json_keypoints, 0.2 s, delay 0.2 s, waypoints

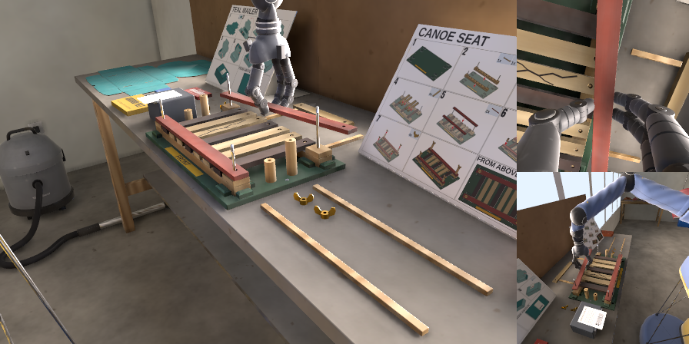R 814 -4 899, -3 1 -100, 98 18 -2, 26, tips 0 -24 176, 15 24 178, -15 25 178. Base. Camera 256 -957 1244, 42 80 -43, 86 -50 -8
{"arm": {"points": [817.5, -5.0, 1019.1, 791.9, -7.8, 899.7, 837.0, 0.6, 898.7], "thumb": [0.0, -24.0, 175.9], "index": [15.2, 24.3, 177.9], "middle": [-15.2, 24.6, 177.7]}, "base": [0.0, 0.0, 0.000]}

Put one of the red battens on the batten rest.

{"arm": {"points": [820.1, -5.1, 1048.6, 799.5, -6.8, 929.4, 830.2, -1.1, 928.1], "thumb": [0.0, -2.2, 166.5], "index": [15.2, 5.7, 171.9], "middle": [-15.2, 8.3, 171.9]}, "base": [0.0, -0.1, -0.001]}
